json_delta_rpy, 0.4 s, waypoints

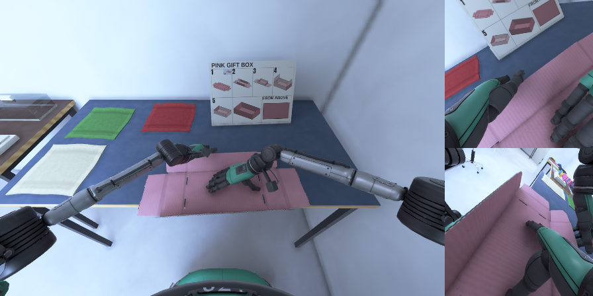R 414 -50 -6, -5 0 -100, -1 100 0, 96, tips 16 -37 105, 26 140 101, 5 151 105, -17 141 102, -31 125 84. L 516 73 22, -5 -25 -97, -99 16 0, 0, tips 64 -96 79, 23 -82 105, 5 -84 111, -13 -78 105, -32 -69 91. Base. Head 0 44. Camera 110 0 576, 67 0 -74, 0 -100 0

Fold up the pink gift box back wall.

{"right": {"position": {"x": -0.2, "y": -2.0, "z": -6.3}, "rotation": {"roll": -0.5, "pitch": 0.4, "yaw": -0.4}, "thumb": {"thumb_x": -0.5, "thumb_y": 1.3, "thumb_z": 1.2}, "index": {"index_x": -0.1, "index_y": -0.1, "index_z": -0.6}, "middle": {"middle_x": -3.8, "middle_y": -6.2, "middle_z": 6.0}, "ring": {"ring_x": 0.0, "ring_y": 0.0, "ring_z": -0.3}, "little": {"little_x": 0.0, "little_y": 0.3, "little_z": 0.0}}, "left": {"position": {"x": -12.0, "y": -1.4, "z": 11.1}, "rotation": {"roll": 0.0, "pitch": 0.1, "yaw": -1.0}, "thumb": {"thumb_x": 0.8, "thumb_y": 0.8, "thumb_z": 0.5}, "index": {"index_x": -0.1, "index_y": 2.8, "index_z": -1.0}, "middle": {"middle_x": 0.0, "middle_y": -0.2, "middle_z": 0.4}, "ring": {"ring_x": -0.1, "ring_y": -0.6, "ring_z": 0.8}, "little": {"little_x": 0.2, "little_y": 0.2, "little_z": 0.7}}, "head": {"pan": 0.2, "tilt": -0.1}}
